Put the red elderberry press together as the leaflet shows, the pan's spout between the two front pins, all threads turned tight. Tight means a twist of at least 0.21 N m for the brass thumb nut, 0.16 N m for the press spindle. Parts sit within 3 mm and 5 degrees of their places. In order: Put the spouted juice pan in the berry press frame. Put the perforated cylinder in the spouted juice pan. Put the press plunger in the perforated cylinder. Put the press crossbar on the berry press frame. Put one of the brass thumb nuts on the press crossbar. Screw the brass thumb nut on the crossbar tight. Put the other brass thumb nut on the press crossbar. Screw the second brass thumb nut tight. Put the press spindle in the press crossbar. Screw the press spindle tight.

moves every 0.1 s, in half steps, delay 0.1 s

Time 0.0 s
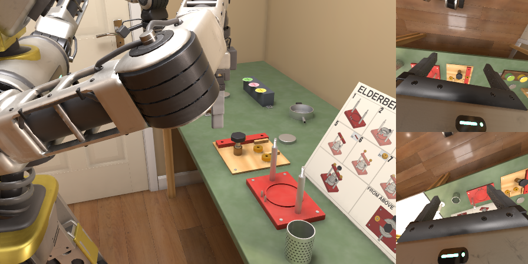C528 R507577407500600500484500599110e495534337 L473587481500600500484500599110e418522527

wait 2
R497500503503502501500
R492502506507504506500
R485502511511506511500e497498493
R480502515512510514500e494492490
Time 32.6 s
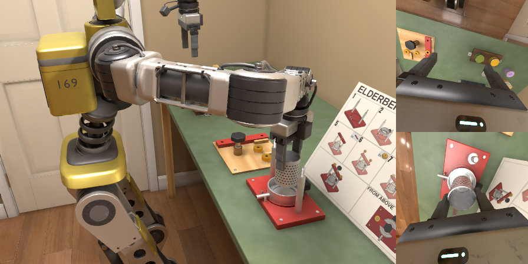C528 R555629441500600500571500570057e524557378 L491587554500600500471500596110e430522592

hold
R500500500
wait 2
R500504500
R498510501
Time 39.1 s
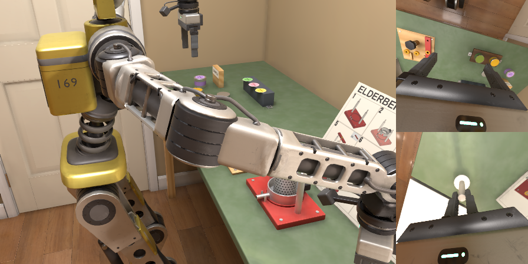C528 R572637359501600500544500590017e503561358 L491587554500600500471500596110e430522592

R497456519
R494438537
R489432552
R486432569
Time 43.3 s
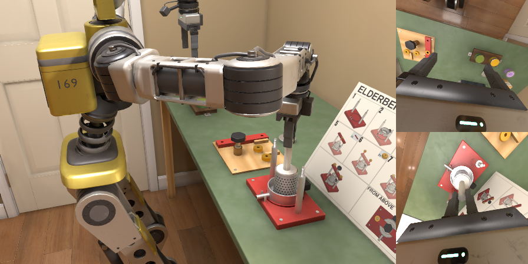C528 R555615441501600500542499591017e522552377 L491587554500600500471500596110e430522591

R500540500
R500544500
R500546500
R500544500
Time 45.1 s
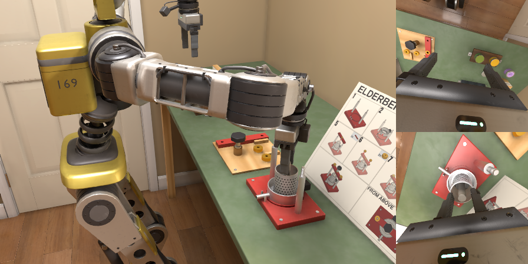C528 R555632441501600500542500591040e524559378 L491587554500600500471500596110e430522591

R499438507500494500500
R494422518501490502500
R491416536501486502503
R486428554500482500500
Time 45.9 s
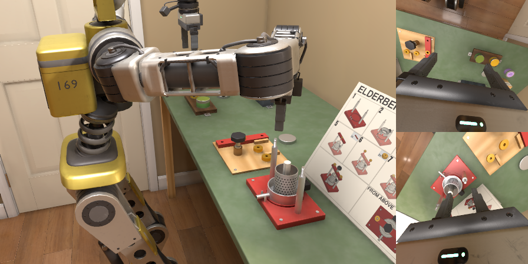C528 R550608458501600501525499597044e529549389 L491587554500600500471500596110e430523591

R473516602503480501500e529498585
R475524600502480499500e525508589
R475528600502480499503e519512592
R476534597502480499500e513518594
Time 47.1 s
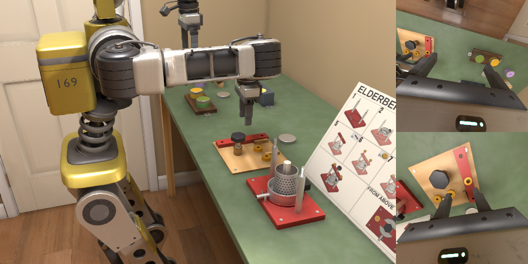C528 R535635513499600502480498598050e534562442 L491587554500600500471500596110e430522592

R498544510502490499503
R500522504
R501508502
hold
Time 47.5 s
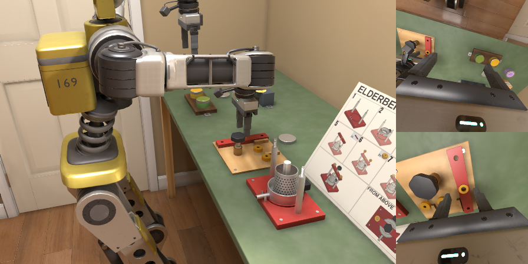C528 R535645516499600503473497596053e533569446 L491587554500600500471500596110e430522592

hold
hold
R501508502497500499500
R500518504495498498500
R498528505
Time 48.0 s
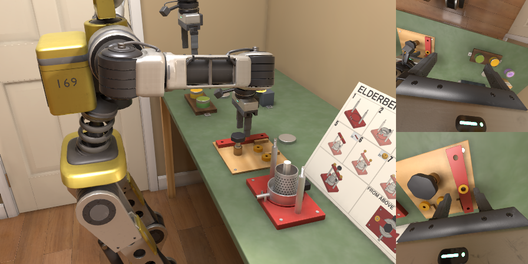C528 R535646517500600503473497596053e532569446 L491587554500600500471500596110e430522592

R497530503497500499500
R498528501
R501522502
R501514502
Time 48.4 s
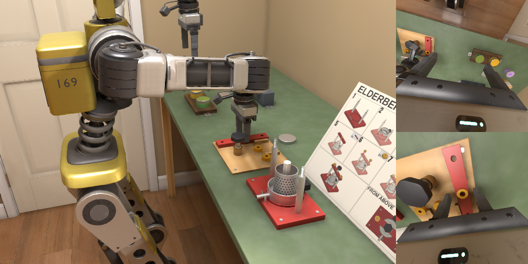C528 R535651517500600500473500596053e531573449 L491587554500600500471500596110e430522592

R500506500
hold
R500500500500500500460
R500500500500500500460
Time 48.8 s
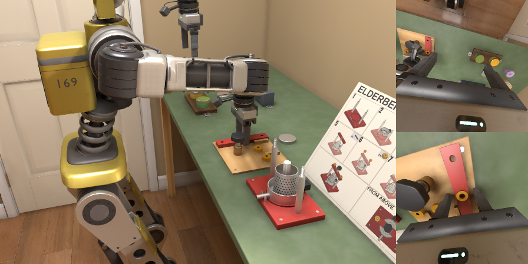C528 R535653517500600500473500596052e530574450 L491587554500600500471500596110e430522592

R500500500500500500461
hold
hold
hold
R500476500e504478500
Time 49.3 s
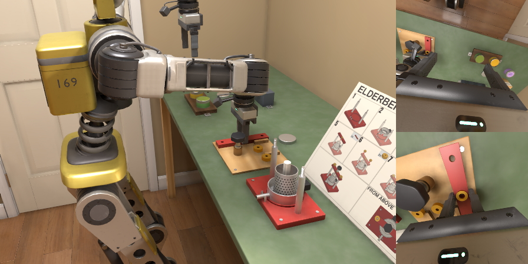C528 R535653518500600500473500596032e530574450 L491587554500600500471500596110e430522592

R500448500
R502422499500496500500
R500410494498488501500
R504406483500478500500
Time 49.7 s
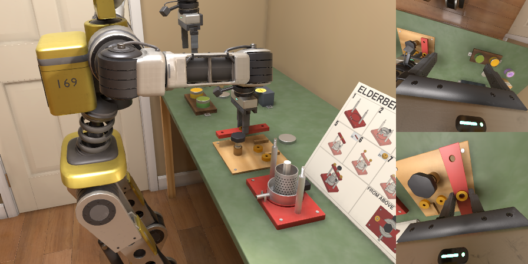C528 R535639517500600500469500595032e532565447 L491587554500600500471500596110e430522592

R507410469500468500500
R513420449500458500500e515448444
R518432434498452501500
R521448420498450501500
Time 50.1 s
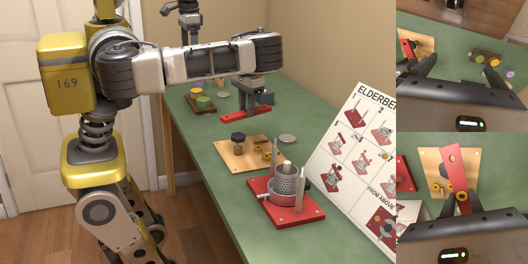C528 R537624509501600500447500585032e535557440 L491587554500600500471500596110e430522592

R522458413500448500500
R523468406500448500500
R525474405498448501500e497484410
R524480403498450501500e491486411
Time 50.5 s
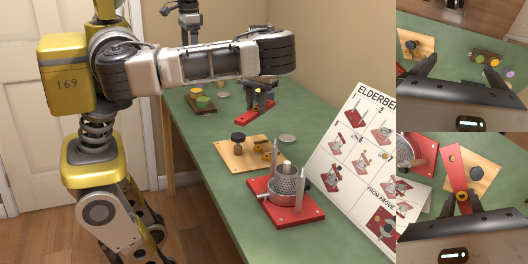C528 R542615490501600501419500559032e537552421 L491587554500600500471500596110e430522591

R526482402498450501500
R525486400500448500500
R526488402500448500500
R525490400498448501500
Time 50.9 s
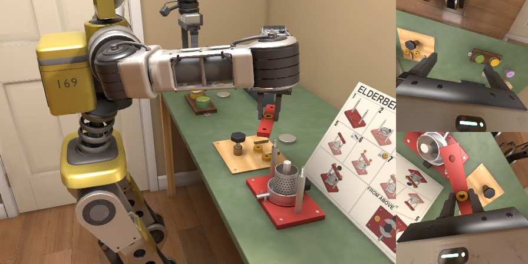C528 R547612469500600501403500524032e534551401 L491587554500600500471500596110e430522592

R524494403498448501500e465504421
R522502408500450500500e464506430
R522510419499456498500e464504441
R518516438497466499500e474508459
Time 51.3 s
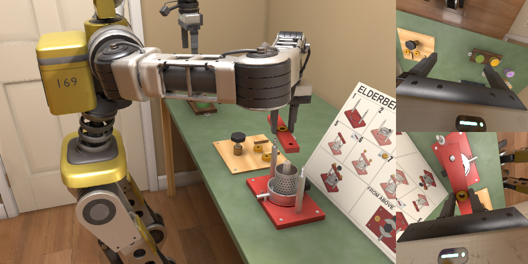C528 R553611449500600501401500488032e527552383 L491587554500600500471500596110e430522592

R511518459498476501500
R506512478500486500500
R501508491
R500502500
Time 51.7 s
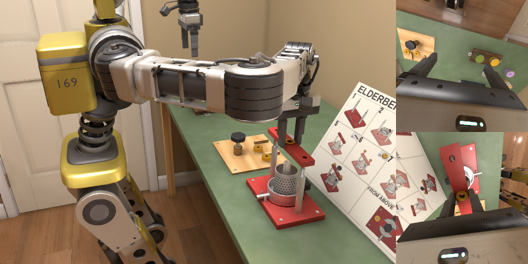C528 R555615441500600500404500472032e523554377 L491587554500600500471500596110e430522592

hold
hold
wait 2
R500502500
R500506500
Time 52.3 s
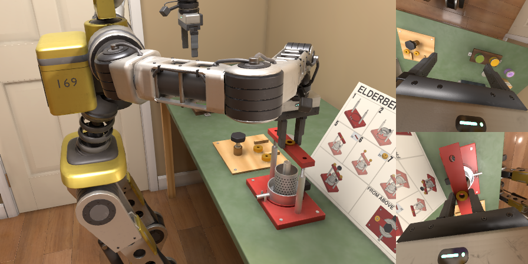C528 R555615441500600500404500473032e522554377 L491587554500600500471500596110e430522592

R500508500
R500508500
R498510501
R498510501
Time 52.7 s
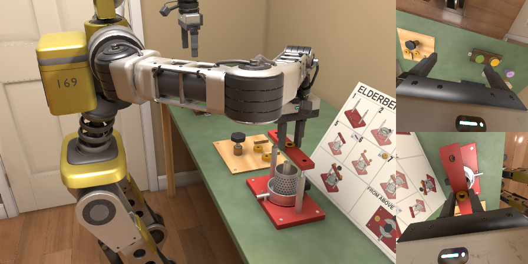C528 R555617441501600500404501473032e523555377 L491587554500600500471500596110e430522592

R500510500
R500510500
R500510500
R500508500
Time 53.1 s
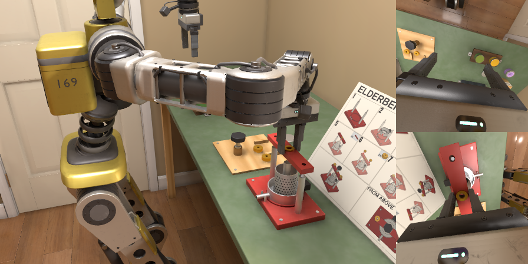C528 R555620441500600500404500473032e523556377 L491587554500600500471500596110e430522592

R500508500
R500510500
R500510500
R500510500
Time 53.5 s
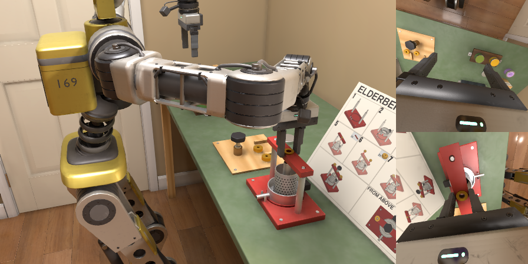C528 R555622441500600500404500473032e523557377 L491587554500600500471500596110e430522592

R500508500
R500508500
R500506500
hold
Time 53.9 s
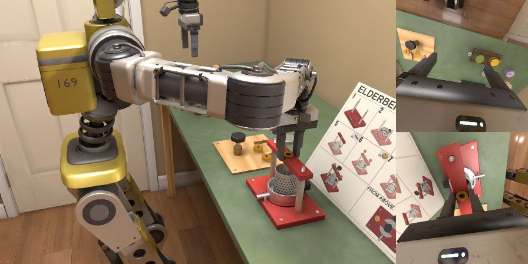C528 R555624441500600500404501473032e523558377 L491587554500600500471500596110e430522592

hold
R500502500500500500518
hold
R500502500
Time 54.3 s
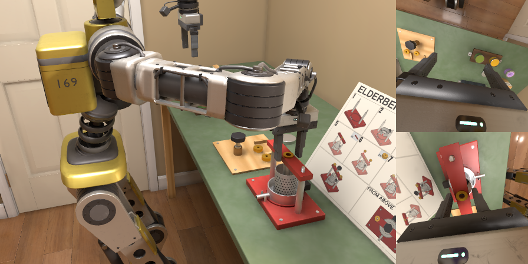C528 R555624441500600500404501473050e523558377 L491587554500600500471500596110e430522592

hold
R500490504
R499472513498504501500
R498460531500512500500
R496458552500520500500e521476535
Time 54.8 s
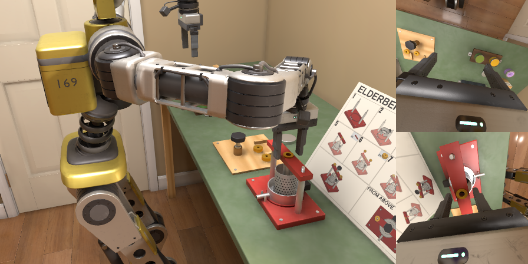C528 R555622442500600500404500474050e524557378 L491587554500600500471500596110e430522592

R493468570500524500500
R493480587500528500500
R493494596501532502500
R493506596501532502500
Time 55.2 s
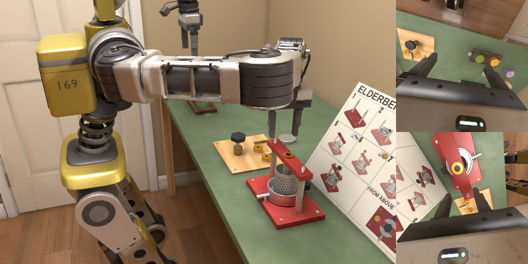C528 R553615457501600500400501490050e530553389 L491587554500600500471500596110e430523591

R492520594500532500500
R493538586500532500500e523512579
R493558572500532500500e516522569
R496574558502532499500e510530561
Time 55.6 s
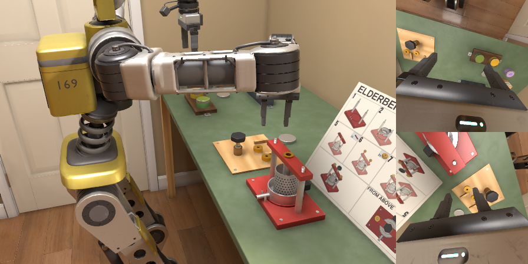C528 R552619476499600499401500514050e536555407 L491587554500600500471500596110e430522591

R496584543502532499500e505542548 Le498508501
R499586529501532497500
R499580518501526497500
R499566509500520500500
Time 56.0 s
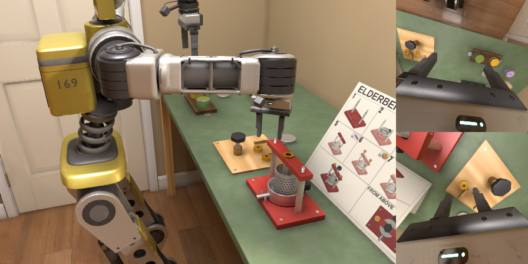C528 R551636486500600500407500538050e537563418 L491587554500600500471500596110e430522592

R500542504500514500500
R501522502
R500508500502502499500
R500502500
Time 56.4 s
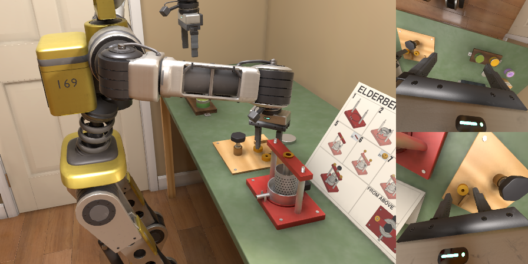C528 R551646488500600500412500547050e537569421 L491587554500600500471500596110e430523592

hold
hold
R500508500
R499518503498500501500
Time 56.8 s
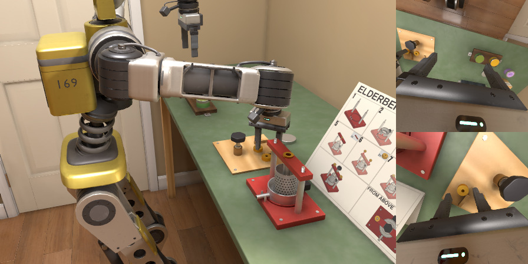C528 R551647488500600500412500548050e537569420 L491587554500600500471500596110e430523592

R499526503
R499530503
R498526501
R498520501
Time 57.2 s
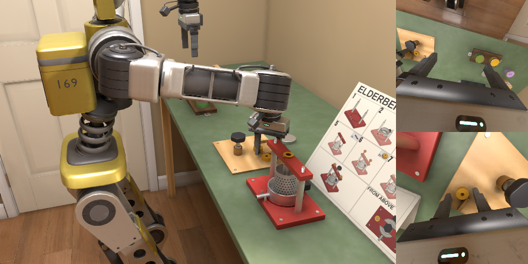C528 R550652488500600499412500548050e536572422 L491587554500600500471500596110e430523592

R500512500
R500506500
hold
R500500500500500500460
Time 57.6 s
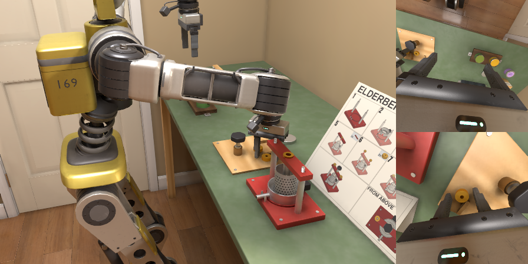C528 R550654488500600499412500548050e536574423 L491587554500600500471500596110e430522592

R500500500500500500460
R500500500500500500467
hold
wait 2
R500476500e503480497
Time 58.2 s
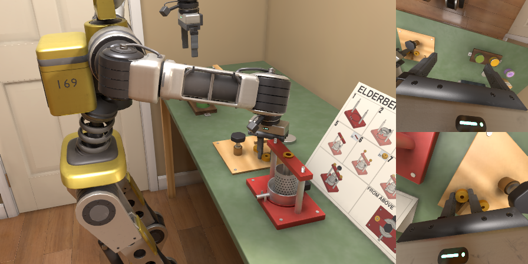C528 R550654488500600499412500548028e536574423 L491587554500600500471500596110e430522592

R502450499500496500500e505466491
R502424495500490500500e505458481
R501412491501486502500e504456479
R503404481500480500500e503446471
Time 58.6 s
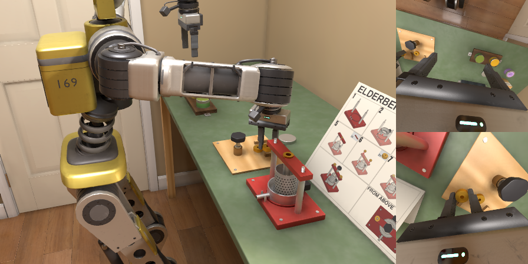C528 R550643488500600500410500543028e537568421 L491587554500600500471500596110e430522592

R504408472500476500500
R506412456500474500500
R509420444500474500500
R510432431499476503500
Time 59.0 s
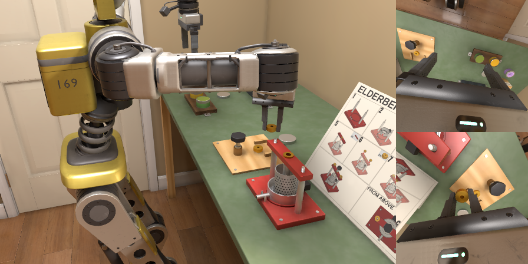C528 R552623480500600500404500527028e537558412 L491587554500600500471500596110e430523592

R512444419498476501500
R513458412500474500500e475476424
R513468406500474500500
R514478403498476501500
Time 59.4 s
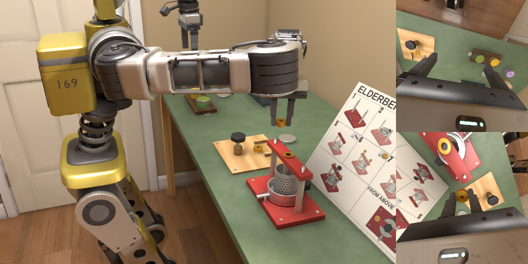C528 R554612463500600500400500508028e533552396 L491587554500600500471500596110e430523592

R513484401498474501500
R513492401500474500500
R515500401500474500500
R513512406500476500500
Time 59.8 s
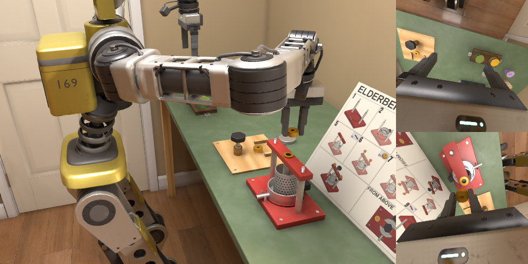C528 R558610439500600500401500487028e522553376 L491587554500600500471500596110e430523592

R511522417500478500500
R509526438498480501500e472504469
R506526456498484501500e481502480
R503518477
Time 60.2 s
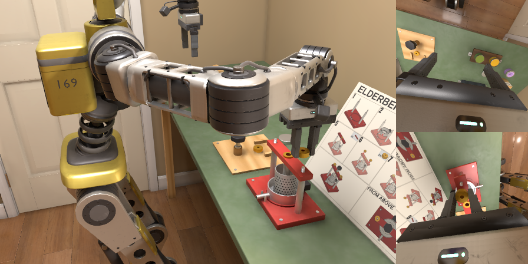C528 R560615425499600500404499473028e515555368 L491587554500600500471500596110e430522592

R501510491
hold
R500502500500498500500
hold
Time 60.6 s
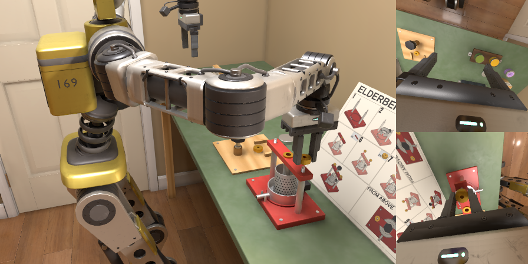C528 R560616424499600500404499472028e515556368 L491587554500600500471500596110e430522592

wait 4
R500502500
R500506500
R502510499499500498500
R502510499
